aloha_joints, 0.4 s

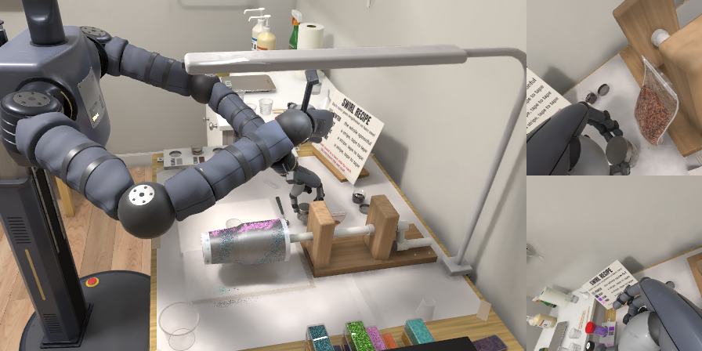R joints 76 43 -65 82 119 -45 54, 634 -71 359, -22 95 -21, 94 15 -31, 36, tips 15 12 125, 15 82 126, 6 43 75, -10 40 66, -21 39 60. L joints 74 -5 -91 53 -140 72 -98, 662 -65 60, -1 0 -100, -97 -23 1, 32, tips 15 -21 124, 25 -68 126, 6 -69 125, -10 -43 56, -22 -41 51. Torso joints 662. Base. Camera 458 -1023 811, 7 83 -56, 100 -6 3
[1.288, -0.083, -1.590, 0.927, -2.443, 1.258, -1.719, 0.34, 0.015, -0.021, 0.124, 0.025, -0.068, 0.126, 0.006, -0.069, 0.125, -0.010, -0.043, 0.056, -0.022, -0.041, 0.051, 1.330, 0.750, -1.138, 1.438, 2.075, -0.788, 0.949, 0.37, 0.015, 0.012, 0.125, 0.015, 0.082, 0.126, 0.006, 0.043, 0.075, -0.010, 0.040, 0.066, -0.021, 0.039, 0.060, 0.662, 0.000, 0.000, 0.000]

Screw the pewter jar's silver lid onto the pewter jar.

[1.288, -0.084, -1.590, 0.927, -2.443, 1.258, -1.719, 0.18, 0.018, -0.052, 0.114, 0.022, -0.052, 0.121, 0.006, -0.053, 0.119, -0.010, -0.043, 0.056, -0.021, -0.040, 0.052, 1.330, 0.750, -1.138, 1.438, 2.075, -0.788, 0.949, 1.00, 0.015, -0.012, 0.123, 0.023, 0.106, 0.125, 0.007, 0.103, 0.126, -0.010, 0.040, 0.065, -0.022, 0.039, 0.060, 0.662, 0.000, 0.000, 0.000]
